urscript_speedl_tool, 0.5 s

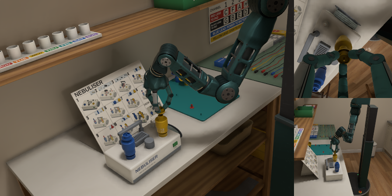R -31 616 1077, 0 100 0, 74 0 -67, 22, tips 0 -17 152, 19 11 152, -17 10 152. Base. Camera 827, -6 47 88, 99 13 0

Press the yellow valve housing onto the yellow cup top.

speedl(in_tool([-0.001, -0.004, 0.031, 0.00, 0.00, 0.00]), a=5)
rq_move(243)
set_thumb([0.000, 0.000, 0.000])
set_index([0.000, 0.000, 0.000])
set_middle([0.000, 0.000, 0.000])
set_base([0.000, 0.000, 0.000])
